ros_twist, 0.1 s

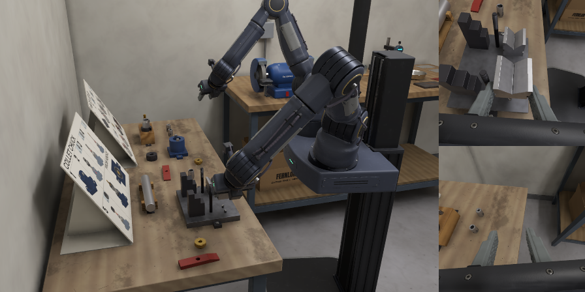R 473 -359 1046, 31 -66 -68, -91 -42 0, 42. L 431 297 947, 14 -69 -71, -98 -20 0, 50. Base. Camera 510 1313 1542, -5 -91 -40, -100 6 0

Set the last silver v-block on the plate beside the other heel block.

right_twist: {linear: {x: 0.000, y: 0.000, z: 0.000}, angular: {x: 0.00, y: 0.00, z: 0.00}}
right_gripper: {position: 0.042}
left_twist: {linear: {x: 0.005, y: 0.006, z: -0.096}, angular: {x: 0.00, y: 0.00, z: 0.00}}
left_gripper: {position: 0.040}
cmd_vel: {linear: {x: 0.000, y: 0.000}, angular: {z: 0.00}}
